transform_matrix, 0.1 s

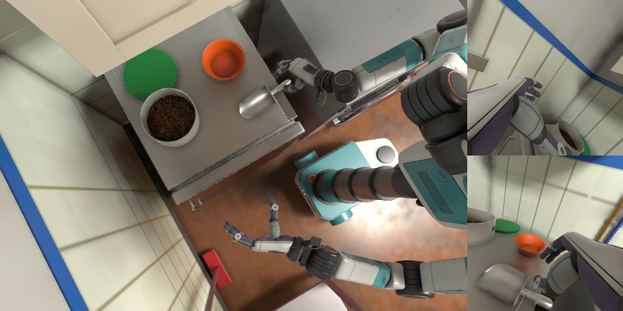R 151 -476 138, 42 -21 -88, 11 -96 27, 35, tips 15 23 122, 24 72 123, 6 73 123, -8 31 78, -18 32 70. L 470 -167 317, 0 -97 -26, -99 3 -13, 93, tips 20 20 118, 24 -117 111, 5 -107 122, -13 -105 120, -28 -102 98. Camera 478 -232 1207, -6 -10 -99, -87 50 0
right matrix: 0.902 0.108 0.418 0.151 0.210 -0.956 -0.207 -0.476 0.377 0.274 -0.885 0.138; gripper: 0.035; thumb: 0.015 0.023 0.122; index: 0.024 0.072 0.123; middle: 0.006 0.073 0.123; ring: -0.008 0.031 0.078; little: -0.018 0.032 0.070
left matrix: -0.131 -0.991 0.000 0.470 -0.259 0.034 -0.965 -0.167 0.957 -0.126 -0.261 0.317; gripper: 0.093; thumb: 0.020 0.020 0.118; index: 0.024 -0.117 0.111; middle: 0.005 -0.107 0.122; ring: -0.013 -0.105 0.120; little: -0.028 -0.102 0.098

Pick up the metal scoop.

right matrix: 0.900 0.095 0.426 0.140 0.200 -0.957 -0.208 -0.473 0.388 0.272 -0.881 0.135; ring: -0.008 0.031 0.077; little: -0.017 0.032 0.070
left matrix: -0.130 -0.992 0.001 0.470 -0.260 0.033 -0.965 -0.166 0.957 -0.126 -0.262 0.317; index: 0.024 -0.118 0.111; middle: 0.005 -0.107 0.121; ring: -0.013 -0.105 0.121
